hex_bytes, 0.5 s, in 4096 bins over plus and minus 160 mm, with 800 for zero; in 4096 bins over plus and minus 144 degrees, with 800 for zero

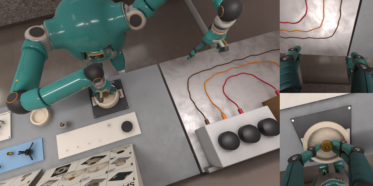R -198 772 296, -4 100 2, -99 -4 -15, 30, tips 0 -25 146, 12 23 146, -12 23 147. L 284 633 443, 0 100 0, -96 0 -29, 126, tips 0 75 145, 12 -74 147, -12 -74 147. Base. Camera 840, -3 93 36, 100 3 0

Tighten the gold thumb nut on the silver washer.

8008008008007FF811E1B8008738008007AE80E80078E801800800800800800800000800800800800800800800800800800800800
